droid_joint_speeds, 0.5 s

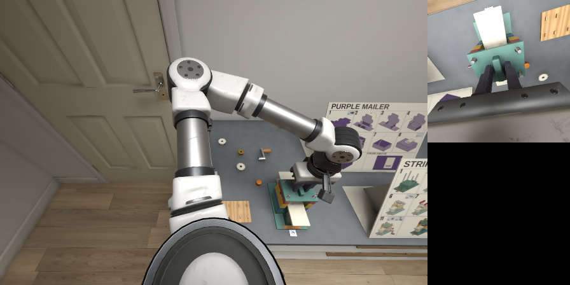R joints -15 107 96 128 81 76 69, 491 -280 151, 1 2 -100, 1 100 2, 25. Torso joints 683. Base. Head 0 50. Camera 247 0 670, 64 0 -77, 0 -100 0

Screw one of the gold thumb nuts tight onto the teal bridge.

[-0.30, 0.02, -0.22, 0.07, -0.13, 0.14, -0.54, 0.56, -0.002, 0.000, 0.000, 0.000, 0.00, 0.00]
